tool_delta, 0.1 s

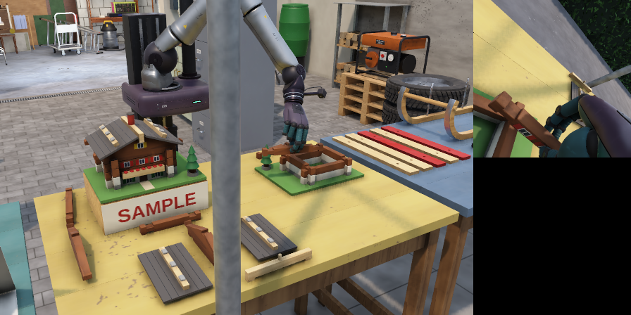R 176 490 1263, -22 98 -5, 21 -1 -98, 13, tips 16 33 124, 24 60 125, 7 61 125, -10 43 56, -22 42 51. Base. Camera 616, 0 38 92, 100 0 0

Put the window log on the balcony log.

R546446496497500484487t503522492i497490496m499489495r500499500l500500500 B500500500
